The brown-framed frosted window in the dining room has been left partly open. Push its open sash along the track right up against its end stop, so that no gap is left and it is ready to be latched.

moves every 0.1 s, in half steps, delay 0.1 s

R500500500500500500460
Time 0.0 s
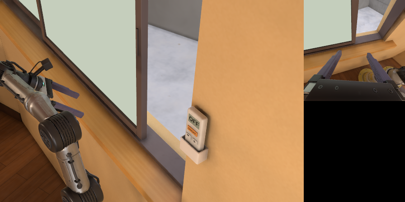C541 R453704479574564523527504404080e455664409

R507490504500498500460
R519476512501496498460
R533456519502496497460
R547438527502492494460
R552426530502490494467
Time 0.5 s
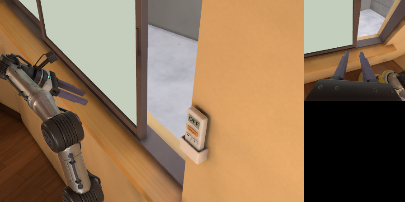C541 R458697482574562526530504405026e456664408

R552422530503490492500
R552422530503488492500
R550424529503488492500
R552424530502488489500
R552426533503486488500
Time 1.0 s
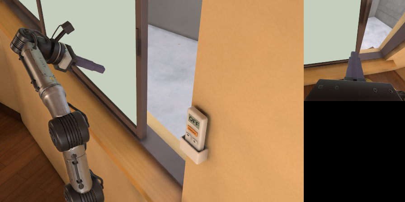C541 R473676490575557534540503408000e460663408

R552436533503486488500
R551450532505488489500
R541466528504490490500
R531480522503492492500
R519492515500494496500
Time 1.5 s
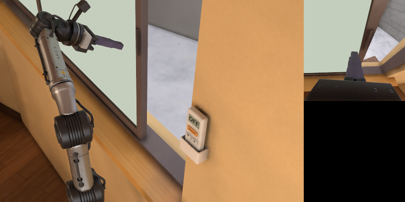C541 R486662498575549544550500413000e462663410

R508498505
hold
hold
R502500501
R513500506
R525498509
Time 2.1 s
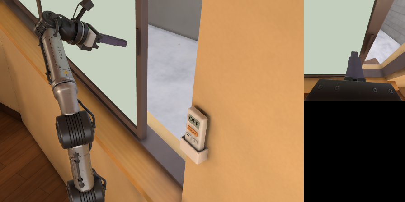C541 R488661499575548545552500414000e463663409

R528500504
R526500493
R521500485499500502500
R518498479
R523500467499502502500
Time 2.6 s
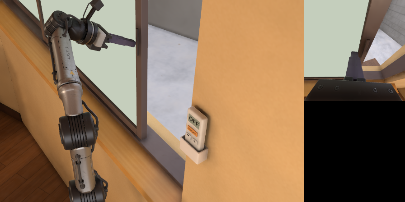C541 R494661499575549545552500415000e465663407

R537500450
R544500438498504503500
R551500431497504505500
R558500420495506504500
R561500415495506504500
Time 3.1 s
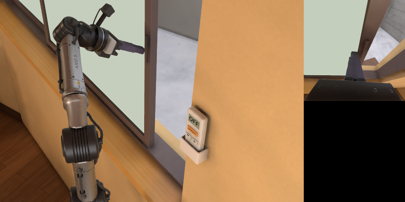C541 R502661488573551546553501415000e469661395

R562500414
R562500414495506504500
R562500414495506504500
R561500415495506504500
R557500422
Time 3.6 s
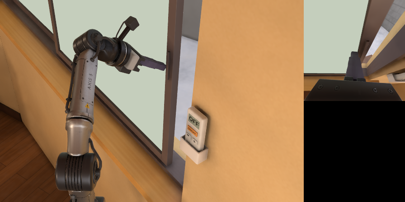C541 R517661467571555544552501415000e468663376

R549500430496504502500
R542500441
R537500450497506501500
R527500461497506501500
R522500469497504501500
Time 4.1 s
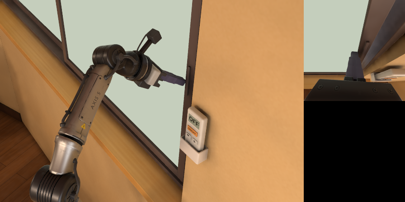C541 R528661451570558543552501414000e457665369

R517500477
R515500481
hold
hold
R498500492
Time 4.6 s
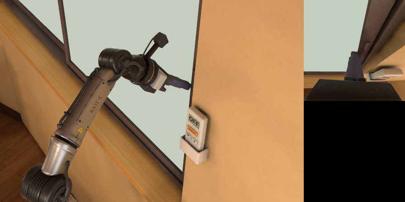C541 R530661448569558543552501415000e455665370

R485500498
R462502493496504502500
R446504487496502507540
R431508475494502510540
R419514467490500515540
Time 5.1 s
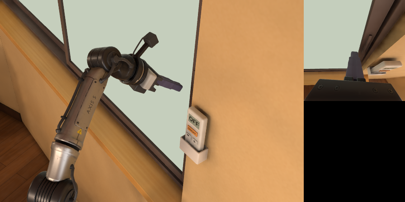C541 R523661446569560540550500414002e459666365

R417518464488500519540
R421518464489500521540
R435516468490500520535
R454512476490500515500
R474508488
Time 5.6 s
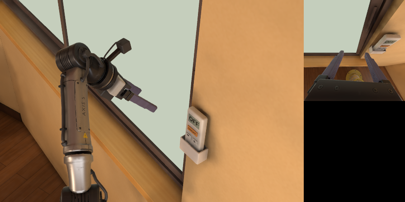C541 R502665437559573534550500413074e474667361

hold
R498502499499500502500
hold
hold
hold
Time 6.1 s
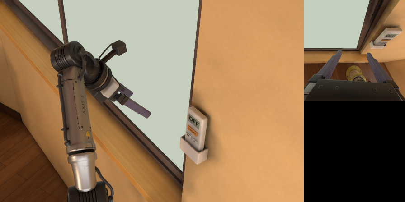C541 R499666435556576532550500413080e476667362

hold
hold
hold
hold
hold
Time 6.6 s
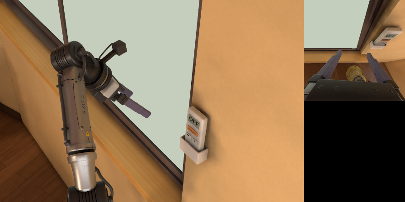C541 R499666436556576532550500413080e476667362

hold
hold
hold
hold
hold
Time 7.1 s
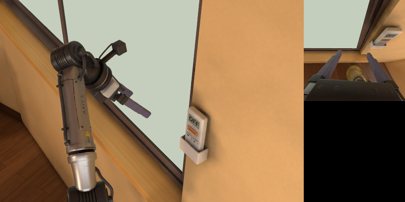C541 R499666436556576532550500413080e476667362

done
